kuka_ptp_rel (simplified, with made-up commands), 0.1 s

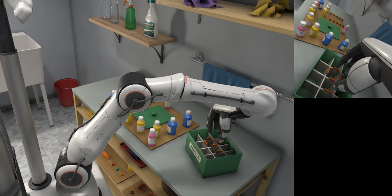R joints 24 29 71 5 109 -140, 636 -93 158, 1 8 -100, 22 97 8, 33, tips 21 33 180, 33 105 182, 7 71 164, -14 58 93, -31 56 84. Torso joints 343. Base. Camera -40 -658 787, 44 75 -50, 88 -48 4

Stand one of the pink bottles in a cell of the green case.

GRIP(91.0)
SET_thumb({thumb_x 0.2, thumb_y -8.7, thumb_z -1.7})
SET_index({index_x -3.0, index_y 6.8, index_z -1.8})
SET_middle({middle_x 0.7, middle_y 1.9, middle_z -12.0})
SET_ring({ring_x 0.0, ring_y -1.1, ring_z 1.0})
